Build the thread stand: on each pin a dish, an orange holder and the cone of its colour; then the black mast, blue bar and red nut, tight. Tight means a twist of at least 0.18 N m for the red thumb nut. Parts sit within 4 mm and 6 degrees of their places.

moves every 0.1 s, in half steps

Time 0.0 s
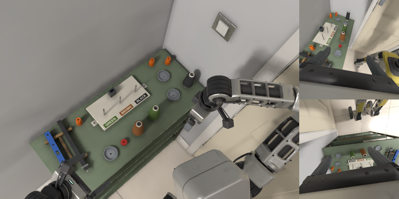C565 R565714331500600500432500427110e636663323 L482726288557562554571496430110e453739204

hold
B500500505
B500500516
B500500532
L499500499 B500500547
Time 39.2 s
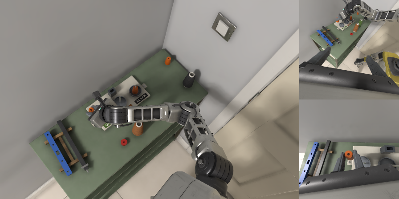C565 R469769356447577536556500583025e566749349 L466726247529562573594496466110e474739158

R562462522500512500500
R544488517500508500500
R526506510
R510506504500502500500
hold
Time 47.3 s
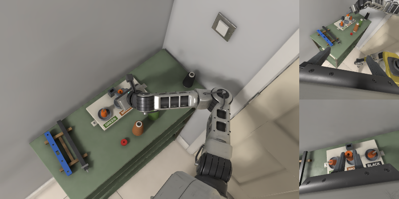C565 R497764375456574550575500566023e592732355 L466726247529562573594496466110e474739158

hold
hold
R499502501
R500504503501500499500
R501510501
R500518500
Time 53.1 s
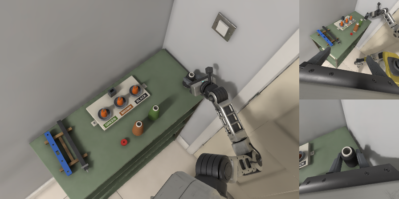C565 R576777405463561570588500547041e626759303 L466726247529562573594496466110e474739158

R447456489500488500500
R422452481500484500500
R404452476500480500500
R400454475500478500500
R397458475500478500500
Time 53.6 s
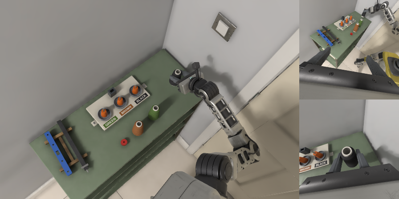C565 R555765400453561563580500560041e623757313 L466726247529562573594496466110e474739158

R397460475500478500500
R397462475499478501500
R399462474499478501500e471476566
R399462474500478500500
R399464474501478501500
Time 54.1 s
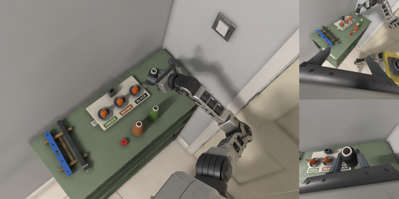C565 R527754393441561552566500575041e615751331 L466726247529562573594496466110e474739158

R412480477501480501500
R436504484500486500500
R464514491500492500500
R487508496
hold
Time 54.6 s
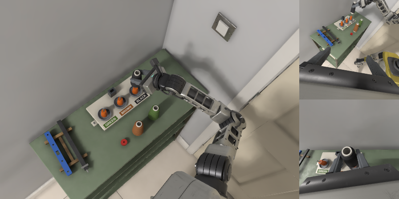C565 R512754390435561546558500582041e609748339 L466726247529562573594496466110e474739158

hold
hold
R501520501499500499500
R503540500
R501554499
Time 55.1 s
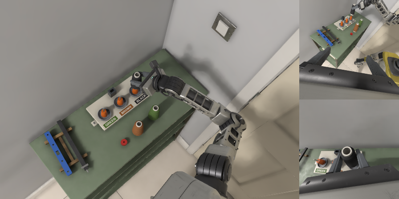C565 R513759390436562545558500582041e610749337 L466726247529562573594496466110e474739158

R500558500e508512483
R500556500
R501550499
R500540500
R500526500
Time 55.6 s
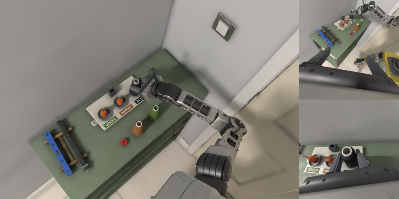C565 R512772390436562545558500582041e611753333 L466726247529562573594496466110e474739158

R500512500
hold
R500500500
R500500500499500499500
hold
hold
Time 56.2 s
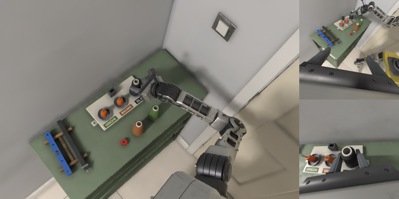C565 R512773390436562545558500582041e611753333 L466726247529562573594496466110e474739158

R500502500500500500525
hold
R500500500
hold
R503496497500498500500
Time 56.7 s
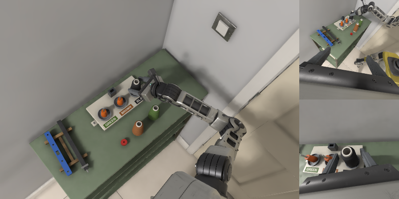C565 R513773390436562545557500582066e611753333 L466726247529562573594496466110e474739158

R511484486500492500500
R522472471500484500500
R534470452499474499500
R543474439500466497500
R549478433500464497500
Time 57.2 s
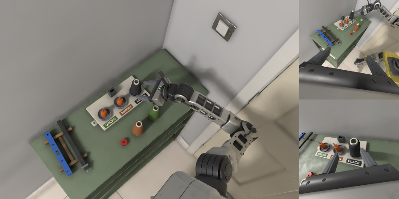C565 R521767378428563530539500592066e620749328 L466726247529562573594496466110e474739158

R549480433498464496500
R549484433497462497500e530504454
R547488435499464499500e520516450
R539490446499470499500e516510463
R528494461500478497500e508508474
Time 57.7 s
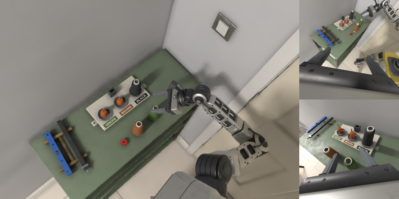C565 R533763362424565507509500600066e628748317 L466726247529562573594496466110e474739158

R513498480499488499500e500510486
R504500493500496500500
hold
hold
R500518500
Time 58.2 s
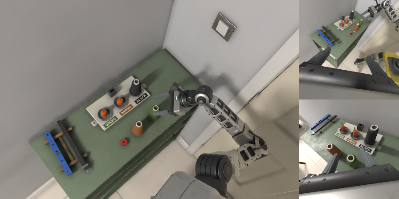C565 R534763360424565505506500600066e628750315 L466726247529562573594496466110e474738158

R500538500499500499500
R499554501
R499560501
R500550500
R500534500
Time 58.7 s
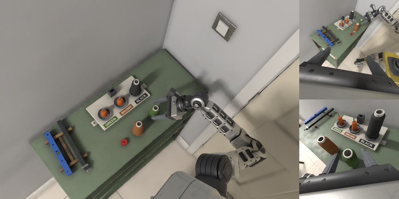C565 R534776361425565504506500600066e628753311 L466726247529562573594496466110e474738158

R500518500
hold
hold
hold
R500500500500500500466
hold
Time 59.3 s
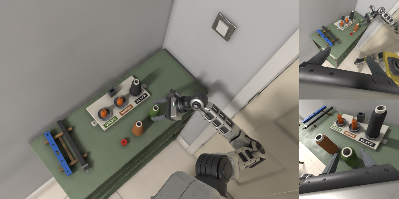C565 R534778361425565504506500600052e627754310 L466726247529562573594496466110e474738158

hold
hold
R494488497500502500500
R483468495500504500500
R460456493500508500500
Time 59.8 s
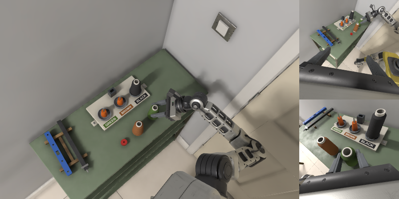C565 R532775360425566505507500600041e627753311 L466726247529562573594496466110e474738158

R435454488500516500500
R417456483500520500500
R410460482500520500500
R409464480500522500500
R409464480499522501500
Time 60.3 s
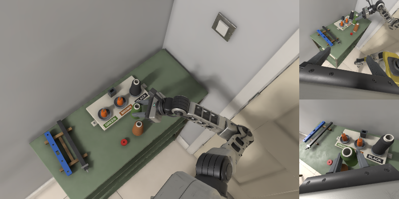C565 R511764356427566518524500597041e615754328 L466726247529562573594496466110e474738158

R409462480499522501500
R410462482500522500500
R412466494501520501500
R416474514500516503500e401480550
R427482528499510501500
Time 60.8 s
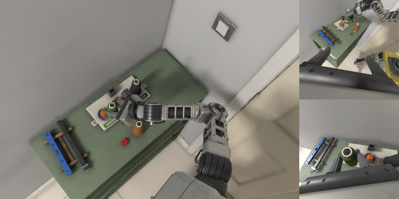C565 R487755354431565532542500591041e589748348 L466726247529562573594496466110e474739158

R447492533
R470498526
R488502513499500501500
hold
hold
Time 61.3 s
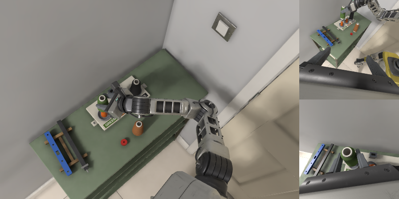C565 R479754359432565533544500590041e582748350 L466726247529562573594496466110e474739158

hold
R499520499499500499500
R499540499
R499554499
R500558500
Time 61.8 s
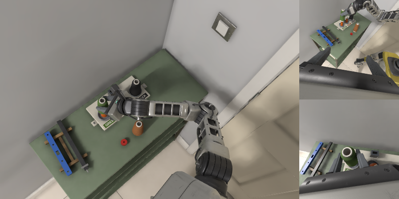C565 R479761359432566532544501590041e583750348 L466726247529562573594496466110e474739158

R501556499
R501550499
R500538500
R500526500
R500514500
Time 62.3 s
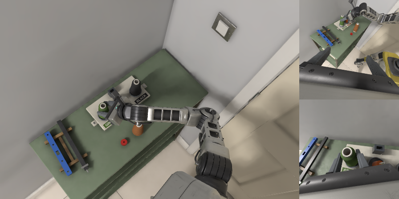C565 R479773359432566532544501590041e586755344 L466726247529562573594496466110e474739158

hold
hold
R500502500499500499525
hold
hold
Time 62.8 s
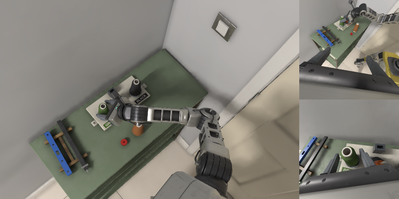C565 R479774359432566532544501590066e586755344 L466726247529562573594496466110e474739158

hold
R508490497501496501500
R524476489501488501500
R542470482500478500500
R556474473500468500500
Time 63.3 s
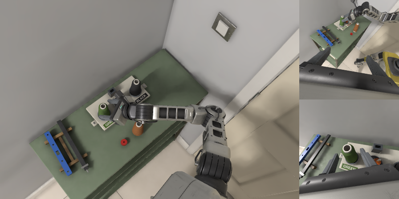C565 R484770357429566526536501593066e593750346 L466726247529562573594496466110e474739158

R564480467500464500500
R565482465500462500500
R567484467500462500500
R568488468500462500500
R568488468500464500500
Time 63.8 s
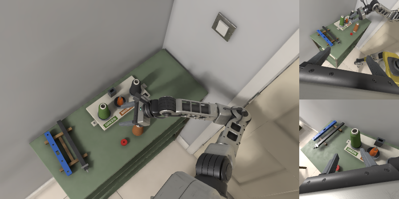C565 R502765348425566501502500600066e614742340 L466726247529562573594496466110e474739158

R568488468500464500500
R563492471500466500500
R552494477500472500500
R532496486500482500500
R514500494
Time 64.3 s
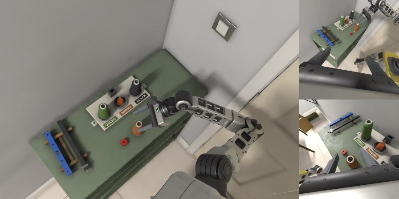C565 R516762341427565481475500597066e623743330 L466726247529562573594496466110e474739158

hold
hold
hold
R499518501
R499538501
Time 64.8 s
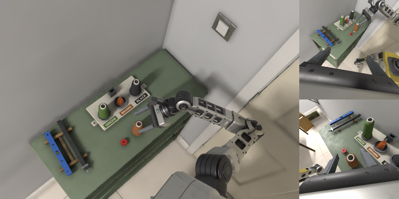C565 R516765341427565481475500597066e623743329 L466726247529562573594496466110e474739158

R500554500
R500560500
R500550500
R500534500
R500518500
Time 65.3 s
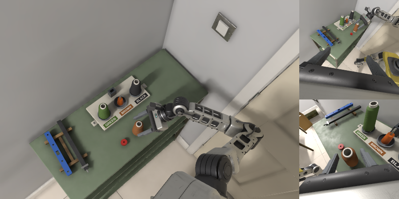C565 R516777341427565481475500597066e624746326 L466726247529562573594496466110e474739158

hold
hold
hold
R500500500500500500466
hold
hold
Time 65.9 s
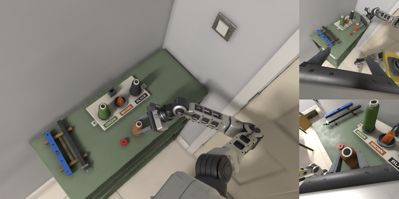C565 R516778341427565481475500597041e624747326 L466726247529562573594496466110e474739158

hold
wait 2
R496488507500504500500
R488466519500514500500
R473446538500530500500
R460436561501546499500
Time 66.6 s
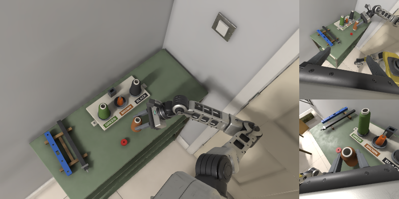C565 R513771345425566489486500599041e622746329 L466726247529562573594496466110e474739158

R450434577501558499500
R447438582500564500500
R447440582499566501500
R450442582499566501500e427452575
R459460574499558501500
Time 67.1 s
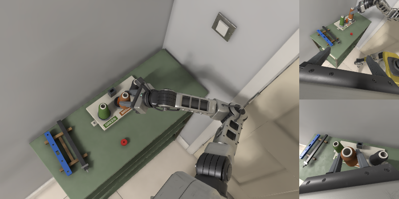C565 R500755367432566531542500591041e606739346 L466726247529562573594496466110e474739158

R472490553501544501500
R484506532501526501500
hold
R499502501
hold
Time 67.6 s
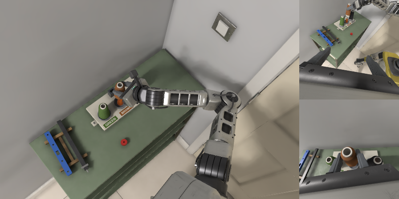C565 R496754375440566546560500580041e599732353 L466726247529562573594496466110e474739158

hold
hold
R501520499
R503540497
R501554499e505514491
R500556500e504512493
